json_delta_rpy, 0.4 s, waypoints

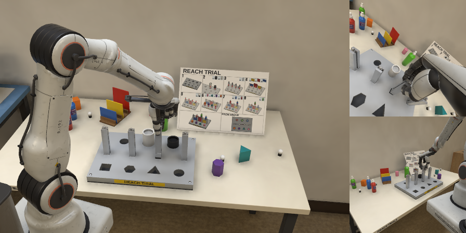R 591 -112 939, 0 1 -100, 97 25 0, 17, tips 21 45 176, 34 84 178, 8 84 178, -15 61 79, -31 60 72. Base. Camera -450 -491 1736, 80 24 -56, 30 -95 2

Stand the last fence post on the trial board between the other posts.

{"arm": {"position": {"x": -1.1, "y": 1.0, "z": -9.2}, "rotation": {"roll": 0.1, "pitch": 0.0, "yaw": 1.1}, "grip": 0.02, "thumb": {"thumb_x": 1.5, "thumb_y": 32.0, "thumb_z": -11.9}, "index": {"index_x": -3.2, "index_y": -15.8, "index_z": -5.9}, "middle": {"middle_x": -0.6, "middle_y": -16.7, "middle_z": -7.9}, "ring": {"ring_x": 0.5, "ring_y": -0.3, "ring_z": 0.4}, "little": {"little_x": 0.7, "little_y": -0.1, "little_z": 0.0}}, "base": {"forward": 0.1, "left": -0.1, "turn_left": 0.0}}
